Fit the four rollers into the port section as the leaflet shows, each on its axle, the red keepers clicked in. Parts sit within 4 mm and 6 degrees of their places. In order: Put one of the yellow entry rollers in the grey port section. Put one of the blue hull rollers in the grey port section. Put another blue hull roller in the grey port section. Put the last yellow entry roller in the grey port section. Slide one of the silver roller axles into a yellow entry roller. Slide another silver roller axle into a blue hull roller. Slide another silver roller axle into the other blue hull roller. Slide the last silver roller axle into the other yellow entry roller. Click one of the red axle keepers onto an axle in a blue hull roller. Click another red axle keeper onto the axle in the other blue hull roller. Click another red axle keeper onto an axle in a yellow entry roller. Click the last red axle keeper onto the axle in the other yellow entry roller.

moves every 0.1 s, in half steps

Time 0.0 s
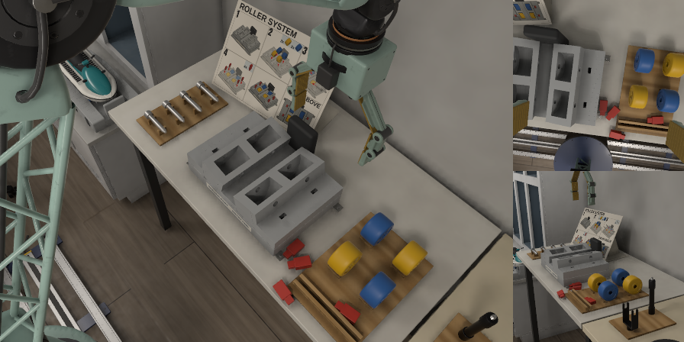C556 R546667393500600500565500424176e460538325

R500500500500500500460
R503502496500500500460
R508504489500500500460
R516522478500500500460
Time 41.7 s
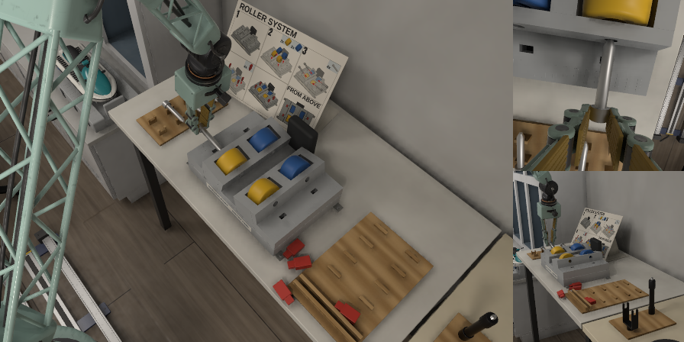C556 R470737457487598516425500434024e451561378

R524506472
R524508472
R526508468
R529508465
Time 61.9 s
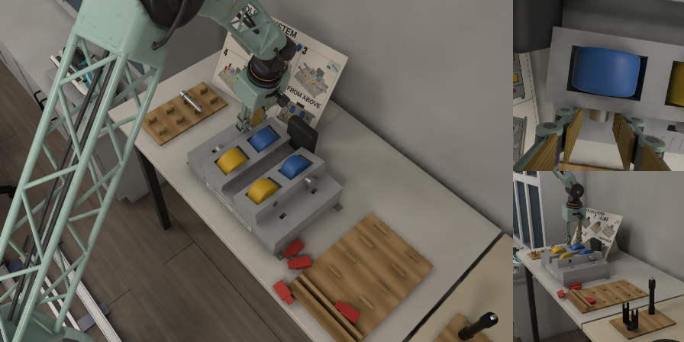C556 R506741462486598516425500434044e473572380

hold
hold
hold
R498490501
R496480505
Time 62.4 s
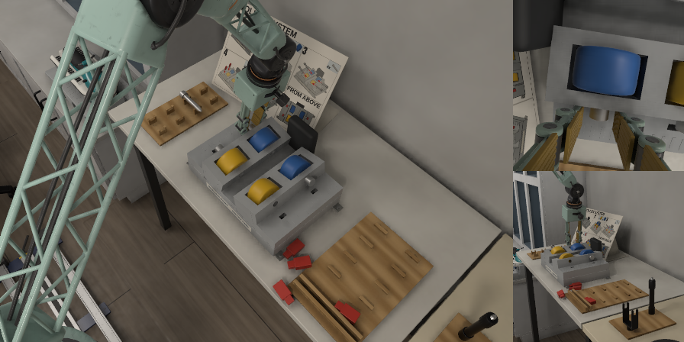C556 R506740462486598516425500434044e472572380

R485464514
R473458527497500499503
R450466546493500499500
R432482564492498497500
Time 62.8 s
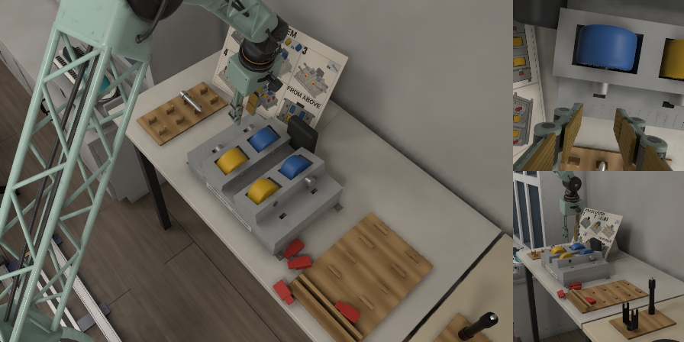C556 R501732466487598515425500434047e466569381

R417498579492498497500
R410506582492498497500
R409516585493500495500
R408520583495500494500
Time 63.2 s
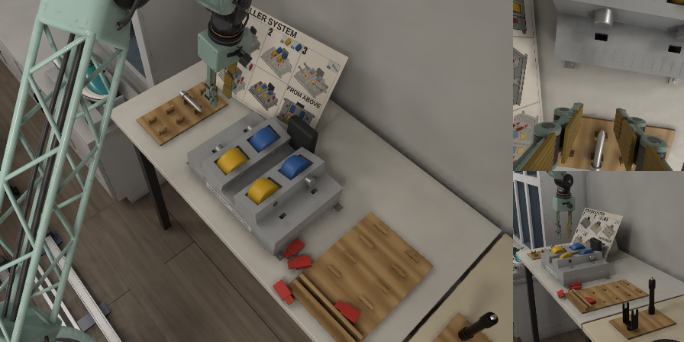C556 R481733485490599507425497434047e454576394

R408524583495500496500
R412530583495500496500
R413536581496500493500
R415540575498500492500
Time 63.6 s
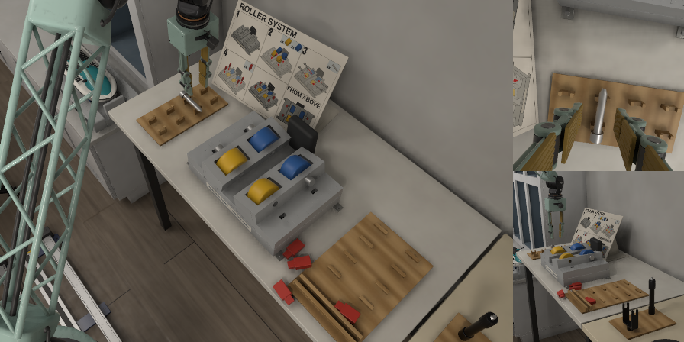C556 R461739503495600501425497434047e441587408

R431546562501502493500
R450546548502502495500
R470534529503500496500
R487522514
